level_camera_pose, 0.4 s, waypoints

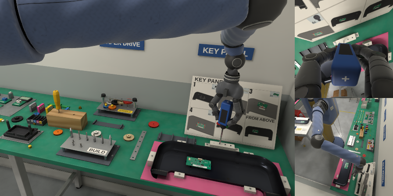R 353 521 845, 1 100 -3, 78 -3 -63, 35, tips 0 -28 176, 15 30 178, -15 30 177. Base. Camera 680, 1 45 89, 100 -2 0
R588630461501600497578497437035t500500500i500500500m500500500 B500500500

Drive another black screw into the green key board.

R588627461501600497578497437021t500526490i500477492m500477492
